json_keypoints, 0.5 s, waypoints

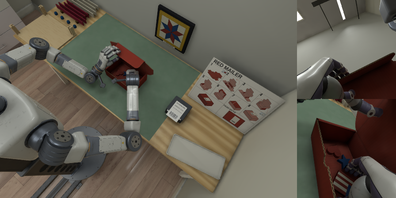R 585 -117 817, 1 0 -100, 73 68 1, 66, tips 14 6 124, 21 85 125, 4 88 125, -13 89 122, -27 90 109. L 612 -16 993, 95 -30 -3, -3 0 -100, 32, tips 15 -24 124, 21 -70 126, 4 -72 125, -12 -71 121, -27 -72 109. Base. Camera 178 -510 1837, 34 20 -92, 60 -80 5
{"right": {"points": [584.3, -117.4, 936.9, 553.6, -146.6, 816.7, 616.7, -88.1, 817.1], "thumb": [14.3, 5.8, 124.2], "index": [21.0, 85.4, 125.2], "middle": [4.0, 88.3, 124.8], "ring": [-12.6, 88.6, 121.8], "little": [-27.5, 90.4, 108.6]}, "left": {"points": [497.1, 19.7, 997.3, 610.7, -16.2, 967.5, 612.4, -16.2, 1019.5], "thumb": [15.4, -23.7, 124.1], "index": [21.0, -69.8, 125.9], "middle": [3.9, -71.6, 125.4], "ring": [-12.4, -71.2, 121.4], "little": [-27.1, -72.2, 109.0]}, "base": [0.0, 0.0, 0.000]}

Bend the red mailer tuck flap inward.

{"right": {"points": [584.3, -118.7, 925.1, 553.0, -147.7, 805.1, 615.6, -89.7, 805.1], "thumb": [15.3, 7.2, 124.3], "index": [21.0, 86.9, 125.2], "middle": [4.1, 86.6, 125.0], "ring": [-12.5, 88.8, 121.8], "little": [-27.5, 90.6, 108.5]}, "left": {"points": [473.5, 26.7, 1019.1, 585.0, -8.9, 983.5, 589.8, -9.4, 1031.9], "thumb": [15.6, -23.4, 123.8], "index": [21.0, -65.6, 125.1], "middle": [4.1, -69.7, 125.5], "ring": [-12.4, -69.0, 121.5], "little": [-27.2, -72.0, 109.0]}, "base": [-0.2, 0.0, 0.000]}
